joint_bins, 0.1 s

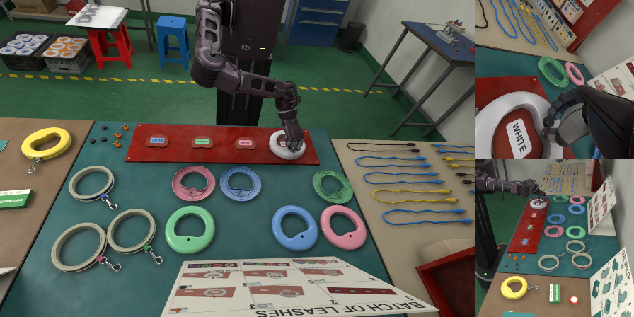R joints 82 6 -107 103 39 -67 82, 442 137 51, 1 -3 -100, 87 50 -1, 20, tips 13 22 104, 20 55 105, 6 55 106, -8 34 50, -18 34 46. Torso joints 647. Base. Camera 992 -151 648, -63 11 -77, 6 99 10

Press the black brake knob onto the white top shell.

128 128 128 128 128 128 128 89 128 129 128 128 128 128 128 127 128 128 128 128 128 128 128 128 128 128 128
